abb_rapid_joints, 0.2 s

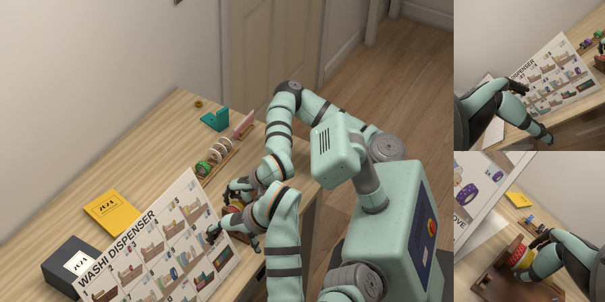R joints 124 45 -70 122 116 -126 163, 501 2 76, 4 14 -99, 97 -25 0, 29, tips 13 11 104, 13 68 105, 5 38 53. L joints 167 102 -77 114 165 -141 104, 405 300 316, 0 0 -100, -100 0 0, 81, tips 13 10 103, 18 -89 104, 3 -90 105. Torso joints 60. Base. Camera 92 1209 1533, 24 -67 -70, -95 -32 -1
T_ROB_R: MoveAbsJ [124.1,45.4,-70.5,122.2,115.8,-126.0,163.1], vmax, fine, tool0;
T_ROB_R: g_MoveTo 28.8;
T_ROB_R: Set_thumb [12.6,11.4,104.4];
T_ROB_R: Set_index [12.9,67.8,105.5];
T_ROB_R: Set_middle [5.1,37.7,53.0];
T_ROB_L: MoveAbsJ [166.6,102.3,-77.4,114.1,164.9,-140.8,104.4], vmax, fine, tool0;
T_ROB_L: g_MoveTo 80.6;
T_ROB_L: Set_thumb [12.7,10.4,103.3];
T_ROB_L: Set_index [17.8,-89.1,104.3];
T_ROB_L: Set_middle [3.4,-89.6,105.2];
Set_torso [59.5];
Set_base [0.0,0.0,0.0];

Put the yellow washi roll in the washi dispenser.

T_ROB_R: MoveAbsJ [125.4,46.7,-68.4,120.9,118.9,-127.6,161.5], vmax, fine, tool0;
T_ROB_R: g_MoveTo 33.0;
T_ROB_R: Set_thumb [12.6,7.4,104.4];
T_ROB_R: Set_index [12.9,71.3,105.5];
T_ROB_R: Set_middle [5.1,37.2,53.6];
T_ROB_L: MoveAbsJ [166.6,102.3,-77.4,114.1,164.8,-140.8,104.4], vmax, fine, tool0;
Set_base [0.0,-0.1,0.0];
